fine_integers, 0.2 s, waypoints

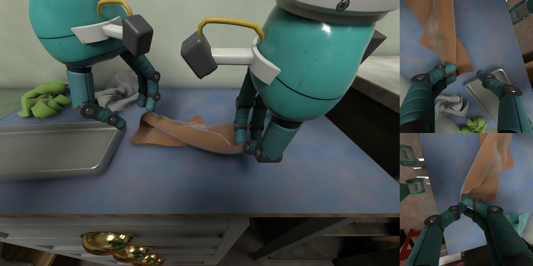R 333 -70 906, 24 0 -97, 97 1 24, 0, tips 0 -9 146, 12 2 147, -12 1 147. L 390 112 916, 14 -2 -99, -82 56 -12, 37, tips 0 28 146, 12 -26 147, -12 -26 147. Base. Head 0 43. Camera 191 0 1049, 73 0 -68, 0 -100 0
33264,-7027,90616,20853,21030,2495,0,0,-900,14627,1151,172,14656,-1151,76,14670,38986,11217,91612,-14197,26706,-1198,3717,0,2783,14584,1151,-2645,14680,-1152,-2641,14681,0,0,0,-6,7492

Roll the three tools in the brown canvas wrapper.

33285,-7032,90635,20852,21031,2505,0,0,1740,13127,1151,-1671,13634,-1151,-1835,13656,40353,10675,91705,-12099,27924,-803,3763,0,2795,14581,1152,-2643,14632,-1152,-2641,14633,-3,1,0,-6,7490
